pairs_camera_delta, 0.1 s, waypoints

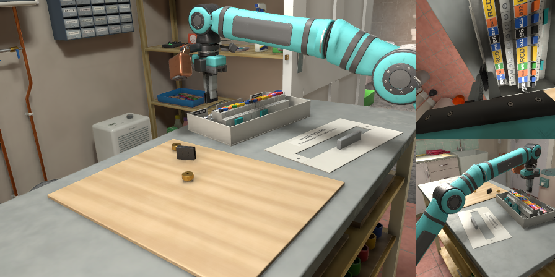R 8 -139 1164, 6 93 36, 63 24 -73, 12. Base. Camera 377, -6 -93 -35

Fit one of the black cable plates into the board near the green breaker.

position x=+0 y=+4 z=+1 rotation rx=+0.1 ry=-0.1 rz=+0.0 grip=-12 | base forward=+0 left=+0 turn_left=+0.0
